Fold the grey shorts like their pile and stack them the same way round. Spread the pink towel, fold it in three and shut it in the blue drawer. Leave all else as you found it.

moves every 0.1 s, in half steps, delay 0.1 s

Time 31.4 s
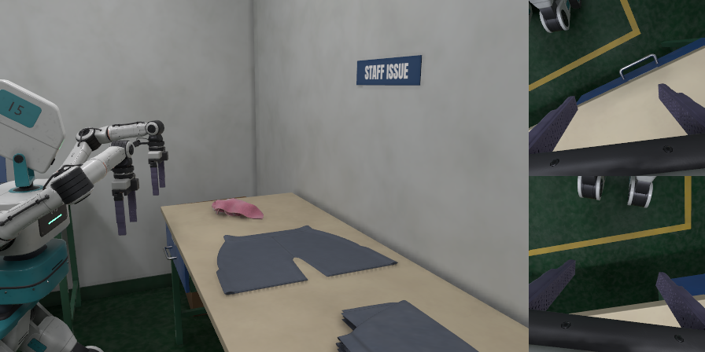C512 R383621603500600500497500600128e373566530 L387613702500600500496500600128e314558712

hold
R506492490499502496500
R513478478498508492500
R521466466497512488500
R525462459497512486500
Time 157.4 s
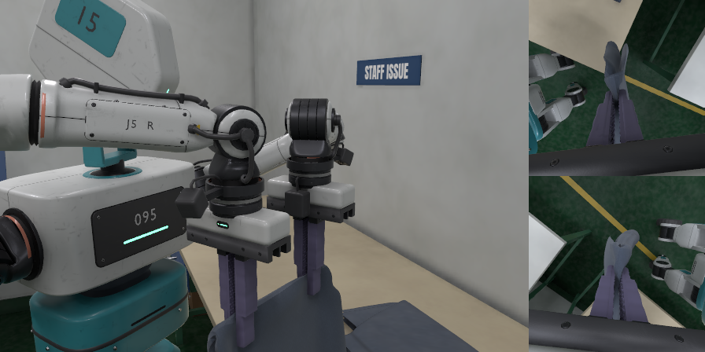C512 R495582377500600500418500558008e422507348 L519582411500600500581500442008e530528482

B516501574
B516500570
L500498500502500500500 B514501566
L500498500 B513501562
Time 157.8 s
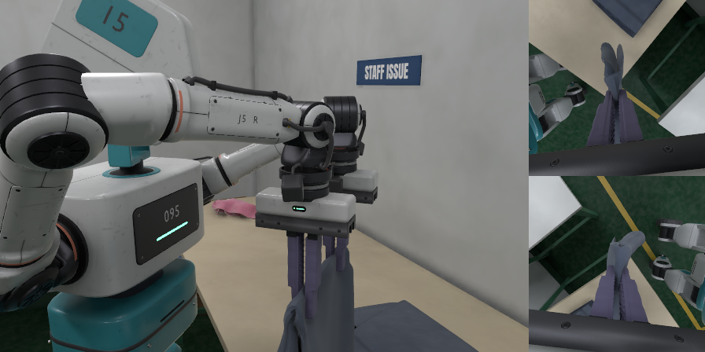C512 R516582393500600500408500538008e452507349 L532582432500600500592500462008e527528504

B512501556
B511500549
B509500541
B507500533
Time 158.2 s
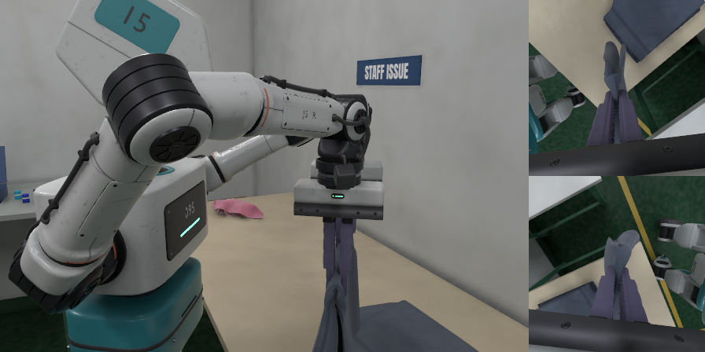C512 R530582410500600500402500521008e479507355 L539582450500600500598500479008e520528522

L498498499 B505500526
R500498498 B504500517
R499500496500502500500 L500500498 B502500508
B500500502
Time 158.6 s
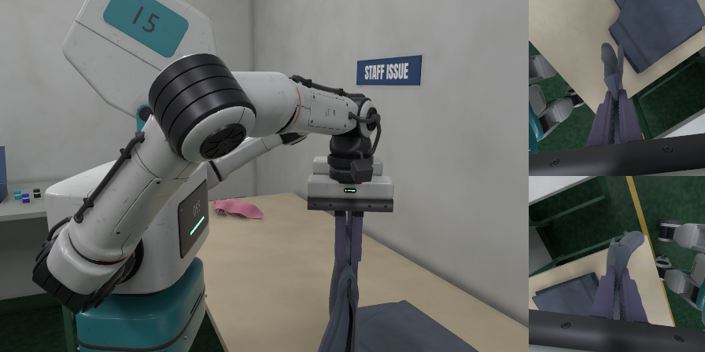C512 R534582415500600500401500515008e485507357 L540582456500600500599500485008e517528526

B500500501
B501500503
R500498500 B501500505
B501500506
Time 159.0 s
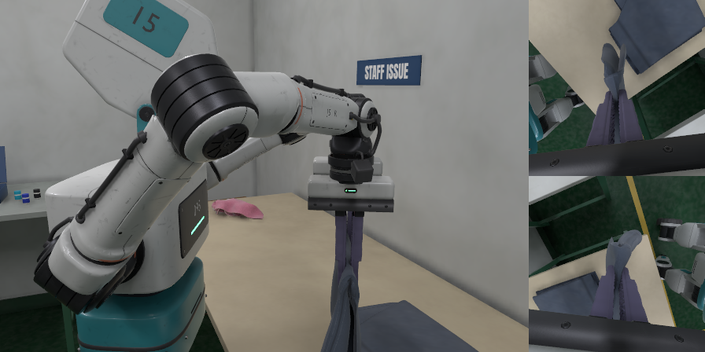C512 R534582415500600500401500515008e486507358 L540582457500600500599500485008e517528527

B502500508
B502500509
B502500510
B503500511
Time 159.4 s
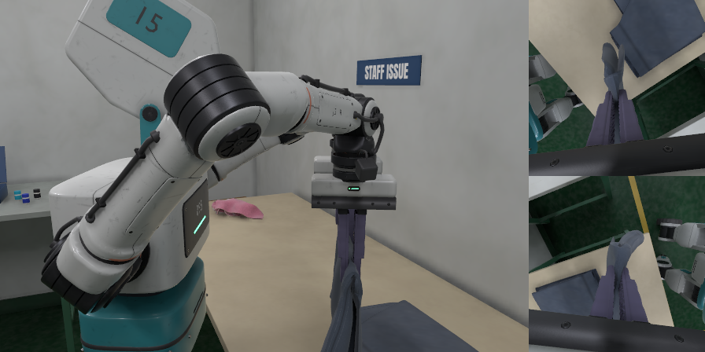C512 R536582418500600500401500513008e490507359 L541582460500600500599500488008e515528529

B503500512
B503500513
B503500514
B503500515
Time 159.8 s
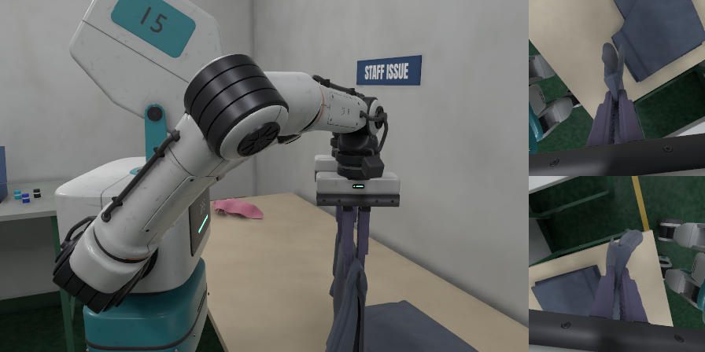C512 R538582422500600500400500509008e495507362 L542582464500600500600500492008e513528532

B503500516
B503500516
B504500517
B504501517
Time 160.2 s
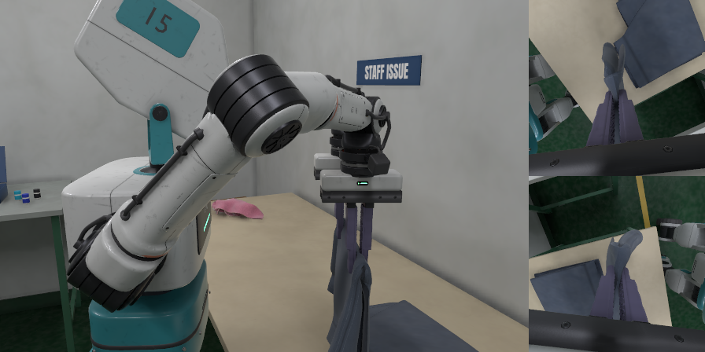C512 R540582428500600500400500503008e500507365 L542582470500600500600500497008e510528536

B504501517
B504500517
B504500517
B503500517
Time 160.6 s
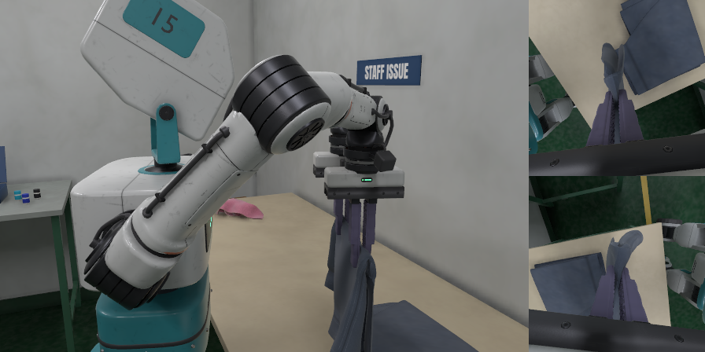C512 R543582433500600500400500499008e505507368 L542582475500600500600500502008e508528539

B503500516
B503500516
B503500516
B503500515
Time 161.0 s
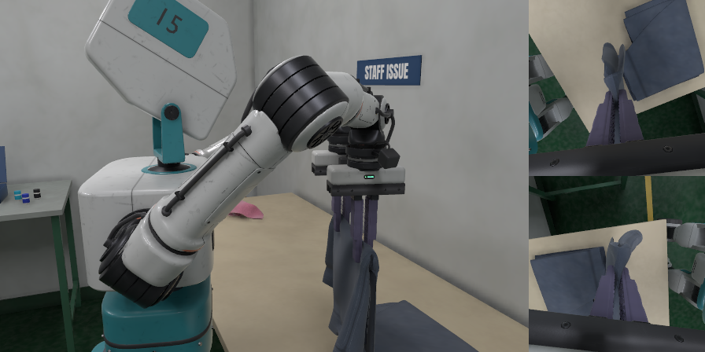C512 R545582439500600500400500493008e512507372 L542582481500600500600500508008e504528544

B503500513
B503500512
B503500512
B503500511
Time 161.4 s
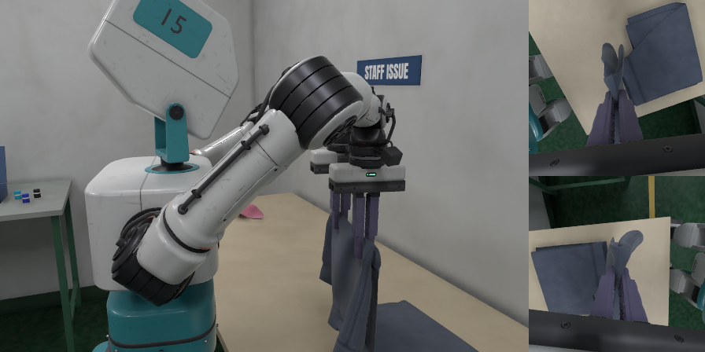C512 R547582444500600500401500489008e516507376 L542582485500600500599500512008e501528547

B502500509
B501500508
B501500507
B501500505
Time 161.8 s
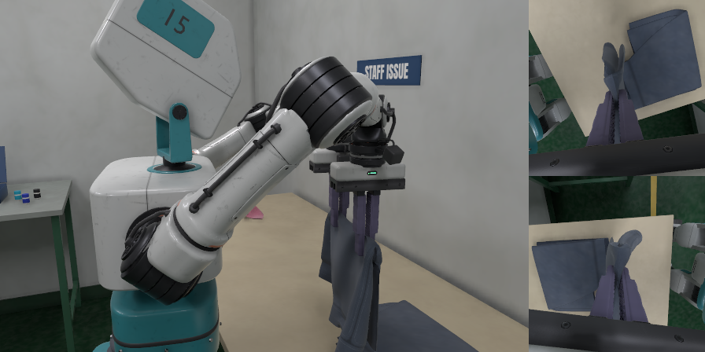C512 R547582447500600500401500486008e519507378 L542582488500600500599500514008e499528548

B501500504
hold
hold
hold
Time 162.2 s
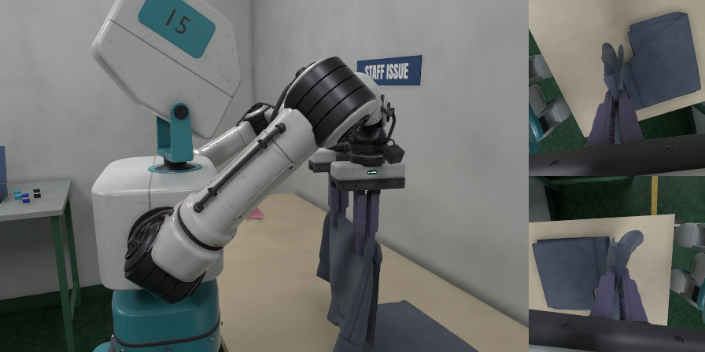C512 R548582447500600500401500486008e519507378 L542582489500600500599500515008e499528549

hold
R500500500
hold
hold
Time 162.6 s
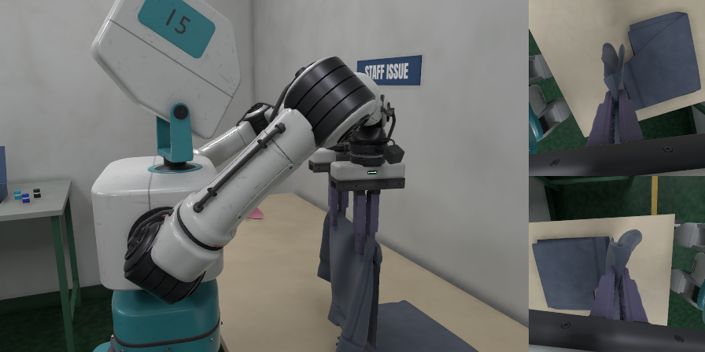C512 R548582447500600500401500486008e519507378 L542582489500600500599500515008e499528549

hold
hold
hold
hold
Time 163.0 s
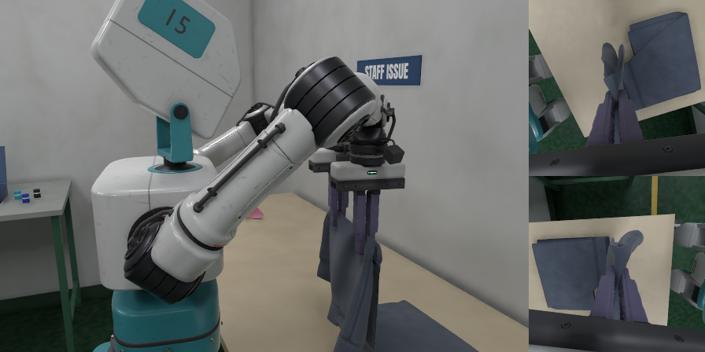C512 R548582447500600500401500486008e519507378 L542582489500600500599500515008e499528549

hold
hold
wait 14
R505502505500496500500 L501502504500498500500
R511504512500494500500 L500506510500494500500
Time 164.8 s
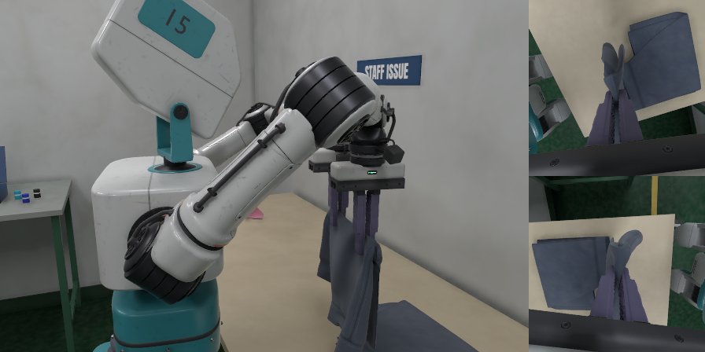C512 R548582447500600500401500486008e519507378 L542582489500600500599500515008e499528549

R514506515500492500500 L501508514500492500500
R514508517500490500500 L504510516500492500500
R516510517500490498500 L504510516500490500500
R518512516500490498500 L504512516502490500500
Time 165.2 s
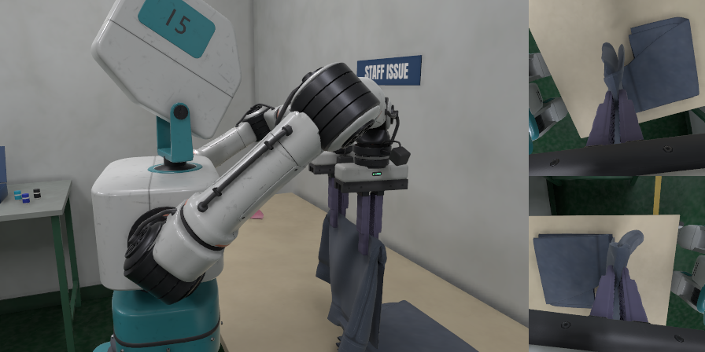C512 R551584451500600500402500479008e522509383 L542584492500600500598500521008e498529551

R517512519500490500500 L504514516502490500500
R517514519500490500500 L503514514500490500500
R516516517502492500500 L505516513500492500500
R516518515502492500500 L505516513500492500500
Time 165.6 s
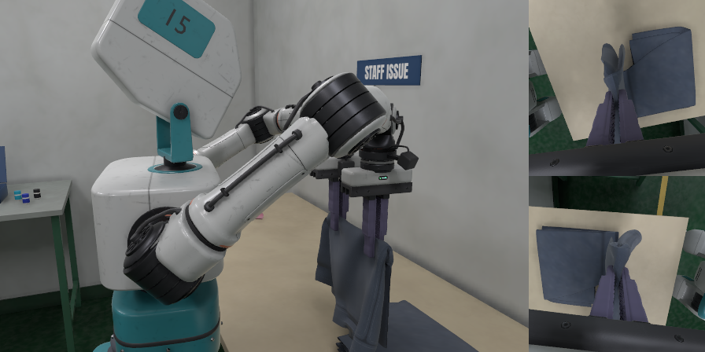C512 R554587455500600500404500473008e525511386 L543587495500600500596500527008e497530553

R516516515500494500500e507508519 L505518513500492500500
R516516515500494500500e505506521 L507518513500494500500
R513518513 L507518513500496500500
R512520509500496498500 L506518509500496500500
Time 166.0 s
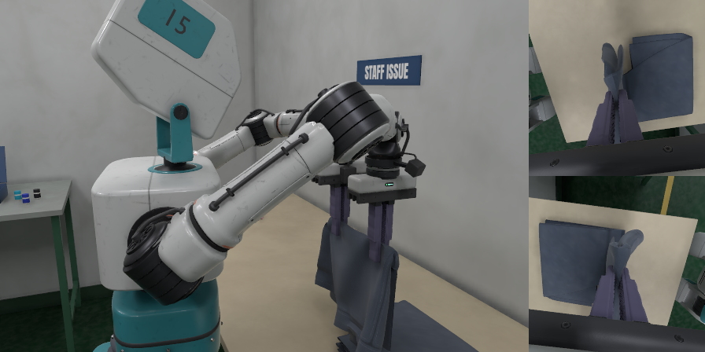C512 R558591458500600500405500468008e527514390 L545591498500600500595500532008e497533555

R510520508 L506520507
R511518510500496500500 L506520509500496500500
R510516508 L506516507
R507514504 L503514505
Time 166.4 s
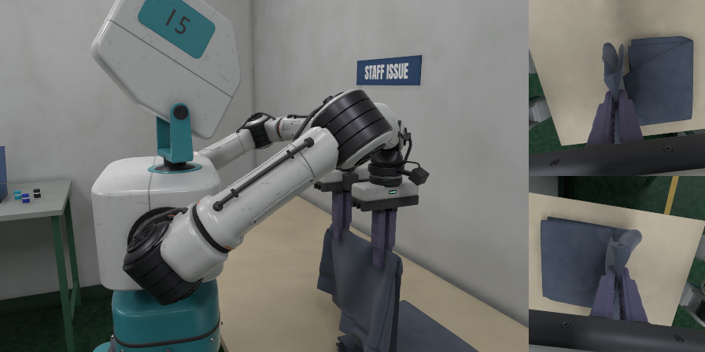C512 R560595460500600500406500465008e529517393 L546595500500600500594500535008e497535556

R503508503 L503508503
L500502502
hold
hold
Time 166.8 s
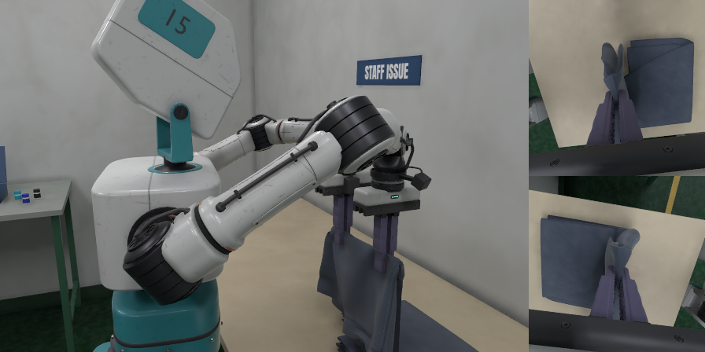C512 R561597461500600500406500465008e530518394 L547597500500600500594500535008e497536557

hold
hold
hold
hold
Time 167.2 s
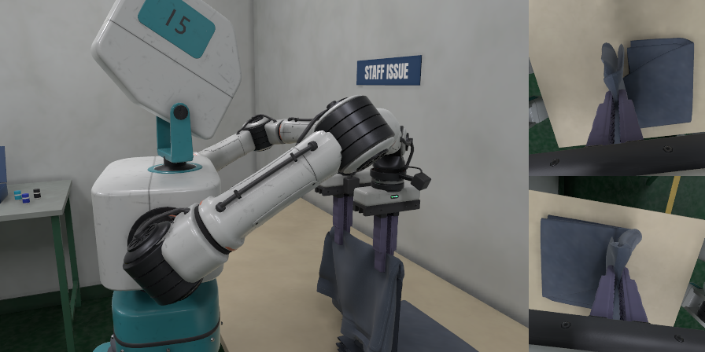C512 R561597461500600500406500465008e530518394 L547597500500600500594500535008e497536557

hold
hold
hold
hold
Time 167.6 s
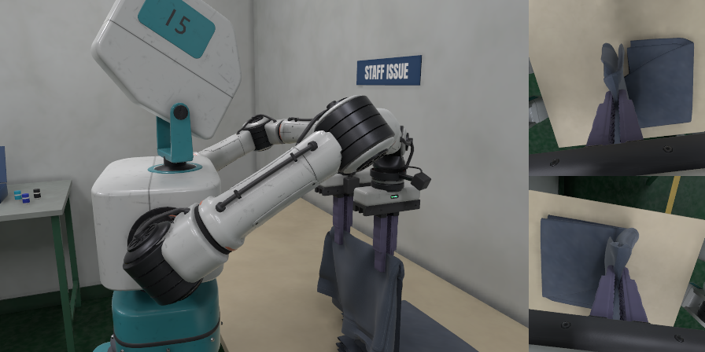C512 R561597461500600500406500465008e530518394 L547597500500600500594500535008e497536557

hold
hold
hold
hold
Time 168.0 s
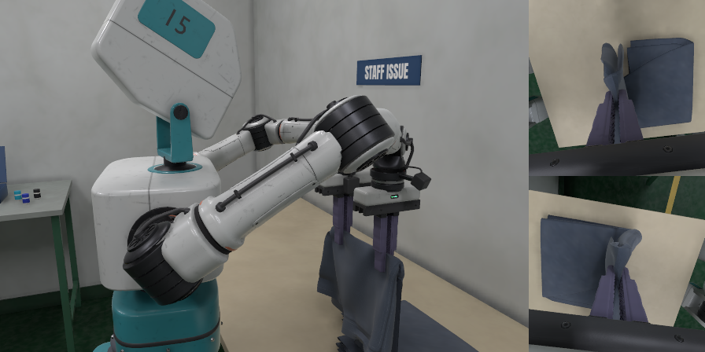C512 R561597461500600500406500465008e530518394 L547597500500600500594500535008e497536557

hold
hold
hold
hold
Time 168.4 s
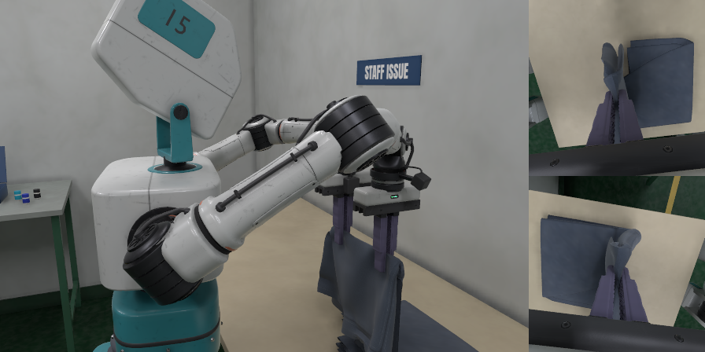C512 R561597461500600500406500465008e530518394 L547597500500600500594500535008e497536557

hold
hold
hold
R509506502 L509506504
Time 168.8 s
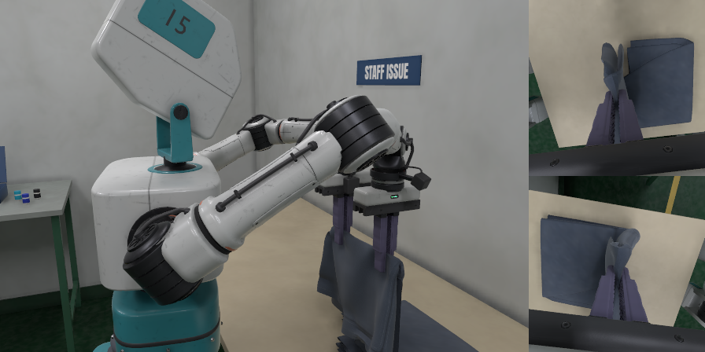C512 R561597461500600500406500465008e530518394 L547597500500600500594500535008e497536557

R517512504 L516512507e505500495
R520516506 L518516508
R516516507 L516516507
R512520506 L512522506
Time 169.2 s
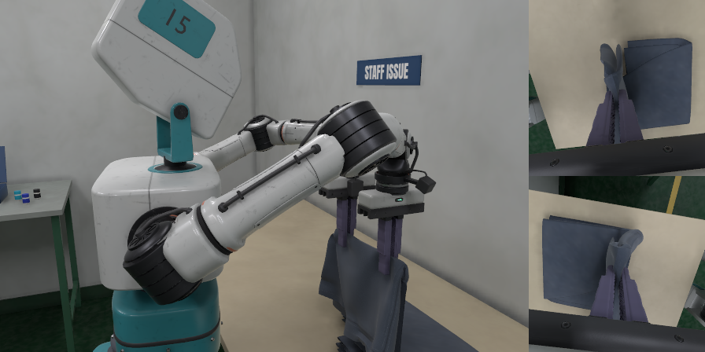C512 R565600462499600500406499465008e532521397 L550600502500600500594500535008e498537556

R511524504 L511524504
R513526503 L514524505
R515522505e503508512 L514522507
R518518508501498498500e503508514 L516520507501500498500
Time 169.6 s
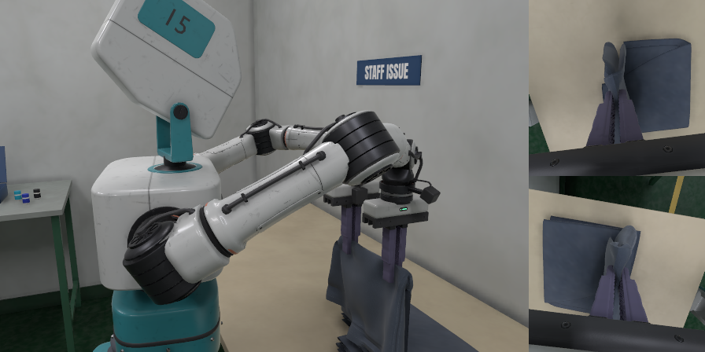C512 R568606463500600500406500465008e533524399 L553605503500600500594500535008e500540556

R521516510501500496500 L520518508
R523516509501500496500 L525516509503498495500
R525514509501500496500 L525514511
R523514509501500496500 L523514511501500496500
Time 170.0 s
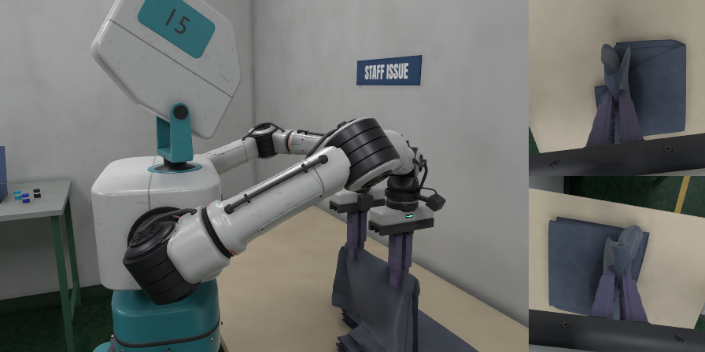C512 R572610465502600501406502465008e535527401 L558610504502600501593498535008e501542554

R522514507503500495500 L520514508501500496500
R522514507503498495500 L520514508503500495500
R520514508503498495500 L520514508503500495500
R518512508501500494500 L518514508501500494500
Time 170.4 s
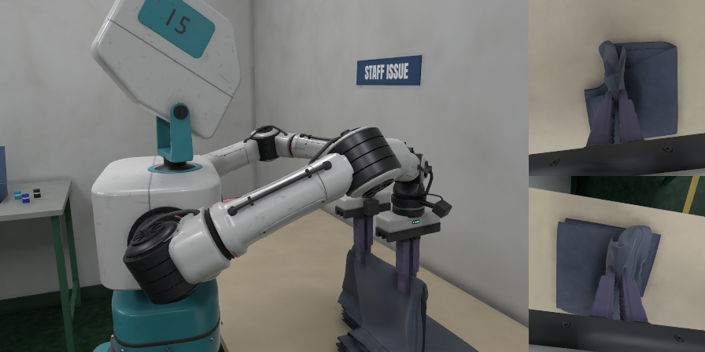C512 R577612467505600502407505465008e535530403 L562612506505600502593495535008e502544554

R515510505501500494500 L516510507501500494500
R509506504 L509506504
hold
hold
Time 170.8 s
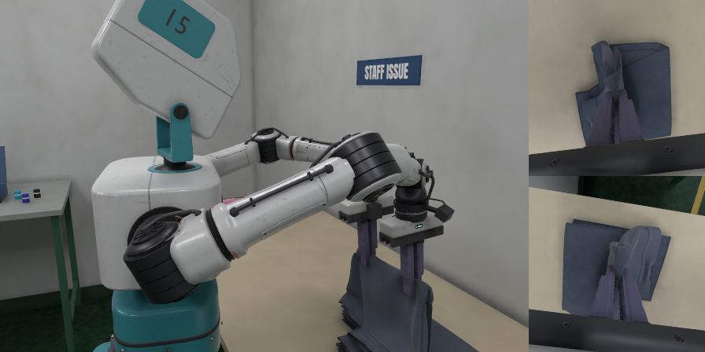C512 R580615468508600503407509465008e536531404 L565615507508600503593492535008e502545554

hold
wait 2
R509508502501500498500 L509506504501498498500e503496495
R518516506 L516514507e503500495
R522520507501500496500 L520520508501500496500e503506497
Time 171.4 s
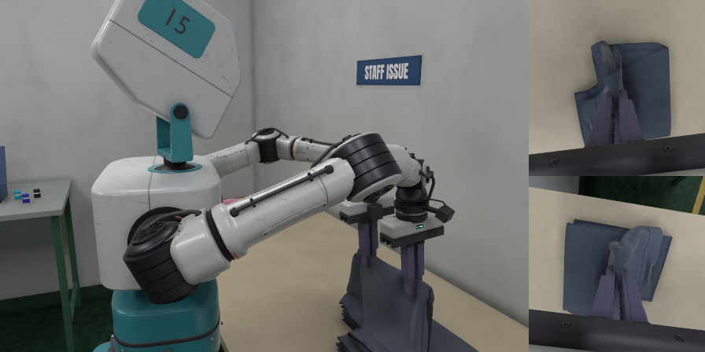C512 R581616469509600503407510465008e536533405 L567616508509600503593490535008e503545553

R523520509503500495500 L523522509503500495500
R525520509503500493500 L525522511503500495500
R525524509e500514516 L525524511503500493500
R527526510503500493500 L525526511503500493500
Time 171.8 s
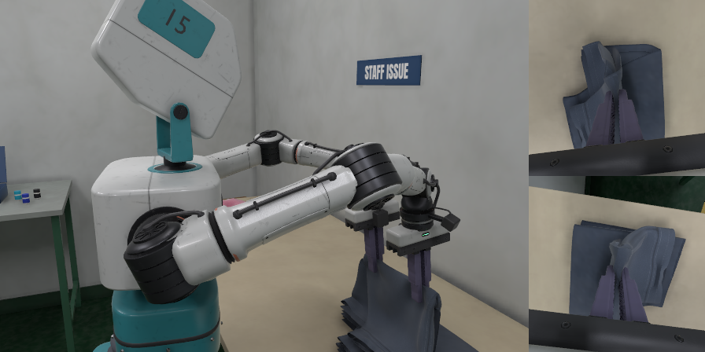C512 R587621471512599505407513465008e537537408 L572621510512599505593487535008e504548552

R527526510503500493500 L525526511503500493500
R527526508503500493500 L527526510503500493500
R527526510503498493500 L527526510
R527526510503498493500e508534508 L527528510501498496500
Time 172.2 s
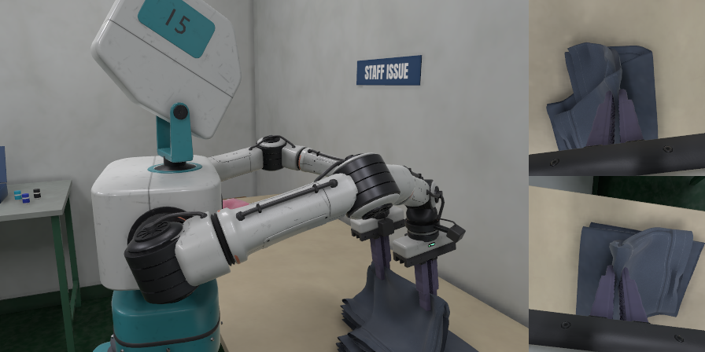C512 R593627473517598506408518465008e538542411 L578627512517598506592482534008e506551550

R527528510503500493500e509538510 L527528510503498493500
R527528510503500493500e503530514 L527526510503500493500
R527526510503500493500 L525528511503500493500
R525528509 L523528509503500493500
